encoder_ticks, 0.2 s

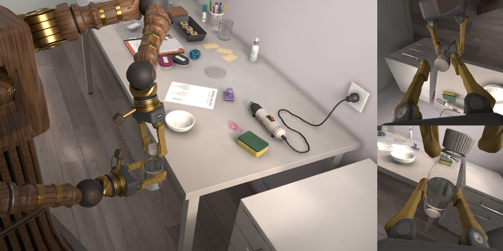R joints 69 -8 69 61 56 -16 20, 449 287 87, 14 98 -17, 99 -14 0, 51. L joints 118 63 56 122 80 63 -31, 451 284 175, 30 -4 -95, -95 2 -31, 48. Torso joints 378. Camera 989 -260 865, -49 62 -62, 74 67 8
2830,1960,2834,2746,2683,1862,2275,51,3390,2760,2681,3440,2962,2770,1695,48,378

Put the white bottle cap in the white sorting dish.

2831,1961,2836,2748,2683,1865,2274,47,3397,2729,2680,3397,3045,2801,1280,48,377
